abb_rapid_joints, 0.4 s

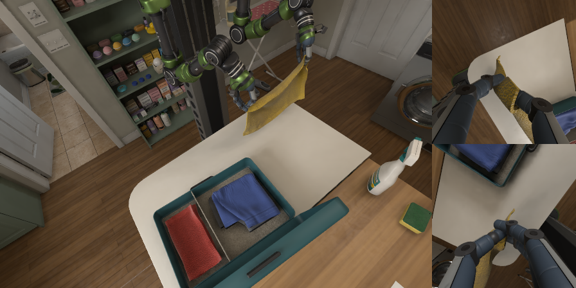R joints -11 -9 139 11 -85 163, 429 -136 317, 12 0 -99, -86 -50 -10, 0, tips 0 -2 144, 12 -6 144, -12 3 147. L joints 12 -15 143 26 -86 144, 408 239 318, 17 3 -98, 85 -50 14, 5, tips 0 3 144, 12 -8 148, -12 -31 147. Torso joints 838. Base. Camera 872 -524 895, -53 27 -81, 60 79 -13
T_ROB_R: MoveAbsJ [-10.9,-9.3,138.8,11.1,-84.7,163.1], vmax, fine, tool0;
T_ROB_R: g_MoveTo 0.0;
T_ROB_R: Set_thumb [0.0,-1.9,143.5];
T_ROB_R: Set_index [11.5,-6.5,143.5];
T_ROB_R: Set_middle [-11.5,3.4,147.3];
T_ROB_L: MoveAbsJ [11.9,-14.9,142.9,26.0,-86.2,144.0], vmax, fine, tool0;
T_ROB_L: g_MoveTo 4.6;
T_ROB_L: Set_thumb [0.0,2.5,144.3];
T_ROB_L: Set_index [11.5,-7.6,147.9];
T_ROB_L: Set_middle [-11.5,-30.7,146.6];
Set_torso [837.9];
Set_base [0.0,0.0,0.0];

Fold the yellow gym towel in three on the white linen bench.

T_ROB_R: Set_thumb [0.0,26.9,122.4];
T_ROB_R: Set_index [11.5,-24.9,131.1];
T_ROB_R: Set_middle [-11.5,-25.8,129.6];
T_ROB_L: g_MoveTo 0.0;
T_ROB_L: Set_thumb [0.0,-24.8,125.6];
T_ROB_L: Set_index [11.5,23.4,130.1];
T_ROB_L: Set_middle [-11.5,-31.1,147.2];
